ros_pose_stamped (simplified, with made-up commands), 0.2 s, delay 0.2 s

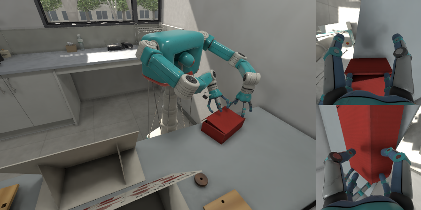R 424 -21 106, 59 -10 -80, -45 79 -43, 81, tips 0 -46 123, 45 0 123, 0 49 124, -45 0 123. L 500 104 82, 0 -3 -100, 79 61 -2, 126, tips 0 73 123, 73 0 123, 0 -73 123, -72 0 123. Base. Camera 676 -798 630, -59 57 -57, 69 72 0
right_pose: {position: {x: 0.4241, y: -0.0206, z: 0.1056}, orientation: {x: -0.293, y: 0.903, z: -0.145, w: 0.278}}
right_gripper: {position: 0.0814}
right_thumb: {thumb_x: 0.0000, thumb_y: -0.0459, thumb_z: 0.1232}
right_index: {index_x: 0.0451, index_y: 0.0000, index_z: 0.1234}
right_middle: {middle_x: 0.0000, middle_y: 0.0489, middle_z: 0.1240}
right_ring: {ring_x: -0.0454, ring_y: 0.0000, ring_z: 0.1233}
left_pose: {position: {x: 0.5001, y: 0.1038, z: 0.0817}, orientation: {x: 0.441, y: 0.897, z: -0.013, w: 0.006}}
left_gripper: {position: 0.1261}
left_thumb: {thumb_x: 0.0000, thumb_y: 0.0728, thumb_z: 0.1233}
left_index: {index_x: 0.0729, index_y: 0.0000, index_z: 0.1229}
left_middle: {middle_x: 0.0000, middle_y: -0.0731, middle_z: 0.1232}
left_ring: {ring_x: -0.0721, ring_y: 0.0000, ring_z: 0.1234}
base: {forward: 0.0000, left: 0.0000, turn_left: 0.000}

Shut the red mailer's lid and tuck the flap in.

right_pose: {position: {x: 0.4202, y: -0.0218, z: 0.0952}, orientation: {x: -0.310, y: 0.913, z: -0.119, w: 0.236}}
right_gripper: {position: 0.0962}
right_thumb: {thumb_x: 0.0000, thumb_y: -0.0529, thumb_z: 0.1232}
right_index: {index_x: 0.0521, index_y: 0.0000, index_z: 0.1234}
right_middle: {middle_x: 0.0000, middle_y: 0.0572, middle_z: 0.1223}
right_ring: {ring_x: -0.0523, ring_y: 0.0000, ring_z: 0.1233}
left_pose: {position: {x: 0.4976, y: 0.1070, z: 0.0689}, orientation: {x: 0.447, y: 0.894, z: 0.007, w: -0.002}}
left_gripper: {position: 0.1174}
left_thumb: {thumb_x: 0.0000, thumb_y: 0.0722, thumb_z: 0.1231}
left_index: {index_x: 0.0729, index_y: 0.0000, index_z: 0.1230}
left_middle: {middle_x: 0.0000, middle_y: -0.0560, middle_z: 0.1285}
left_ring: {ring_x: -0.0671, ring_y: 0.0000, ring_z: 0.1254}
